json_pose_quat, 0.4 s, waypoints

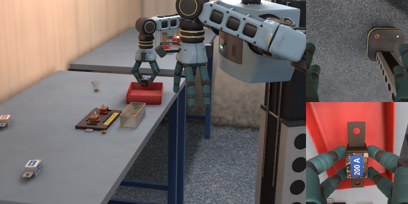R 290 -452 929, 0 0 -100, -89 45 0, 24, tips 19 -20 130, 19 20 130, -19 20 130, -19 -20 130. L 362 359 1106, 0 0 -100, 0 -100 0, 112, tips 19 66 131, 19 -66 131, -19 -66 131, -19 66 131. Base. Camera 741 1515 1466, -23 -93 -30, -97 24 0
{"right": {"position": [0.290, -0.452, 0.929], "rotation": [0.001, -0.523, 0.852, 0.001], "gripper": 0.024, "thumb": [0.019, -0.020, 0.130], "index": [0.019, 0.020, 0.130], "middle": [-0.019, 0.020, 0.130], "ring": [-0.019, -0.020, 0.130]}, "left": {"position": [0.362, 0.359, 1.106], "rotation": [0.001, -1.000, 0.000, 0.001], "gripper": 0.112, "thumb": [0.019, 0.066, 0.131], "index": [0.019, -0.066, 0.131], "middle": [-0.019, -0.066, 0.131], "ring": [-0.019, 0.066, 0.131]}, "base": [0.000, 0.000, 0.000]}

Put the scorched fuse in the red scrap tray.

{"right": {"position": [0.291, -0.451, 0.896], "gripper": 0.009, "thumb": [0.019, -0.006, 0.125], "index": [0.019, -0.004, 0.121], "middle": [-0.019, -0.002, 0.121], "ring": [-0.019, 0.003, 0.121]}, "left": {"position": [0.362, 0.358, 1.106]}}
